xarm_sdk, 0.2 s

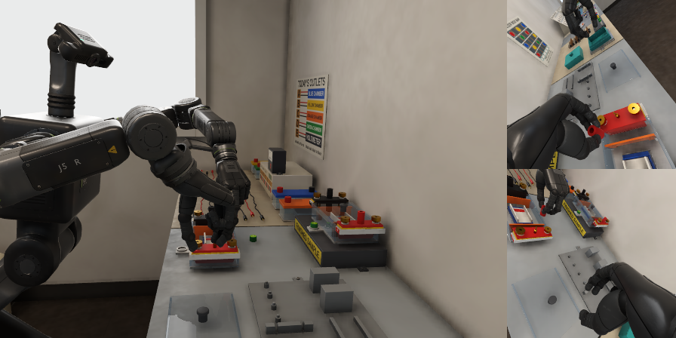R 409 -432 191, 0 0 -100, 87 50 0, 33, tips 15 22 124, 24 70 125, 7 71 125, -10 40 66, -21 39 59. L 465 -124 140, 0 1 -100, -26 97 0, 9, tips 15 -34 124, 24 -57 125, 6 -59 125, -10 -43 56, -22 -42 51. Base. Camera 405 -1056 442, 13 97 -19, 99 -13 3
right.set_servo_cartesian([409.2, -432.4, 191.5, -179.9, 0.0, 119.8])
right.set_gripper_position(294)
right.move_thumb(15.1, 22.5, 123.9)
right.move_index(24.2, 70.3, 125.3)
right.move_middle(6.5, 71.1, 124.8)
right.move_ring(-10.0, 40.5, 65.9)
right.move_little(-21.1, 39.4, 59.4)
left.set_servo_cartesian([465.4, -124.2, 139.7, 179.7, 0.2, -164.9])
left.set_gripper_position(82)
left.move_thumb(14.6, -33.7, 123.8)
left.move_index(24.1, -57.0, 125.2)
left.move_middle(5.9, -59.0, 124.7)
left.move_ring(-9.8, -43.4, 55.7)
left.move_little(-21.7, -41.7, 51.0)
base.move(0.0, 0.0, 0.0)

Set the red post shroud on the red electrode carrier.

right.set_servo_cartesian([408.9, -432.5, 191.8, -179.9, 0.0, 119.8])
right.move_thumb(14.7, 22.0, 123.9)
right.move_ring(-10.0, 40.0, 65.0)
right.move_little(-21.7, 39.5, 58.9)
left.set_servo_cartesian([437.6, -158.1, 143.5, 179.9, 0.0, -164.9])
left.set_gripper_position(0)
left.move_thumb(16.6, -48.5, 118.9)
left.move_index(22.3, -49.0, 122.4)
left.move_middle(5.6, -52.4, 121.9)
left.move_ring(-9.9, -43.7, 55.5)
left.move_little(-21.3, -41.4, 51.5)
base.move(0.0, -0.1, 0.0)
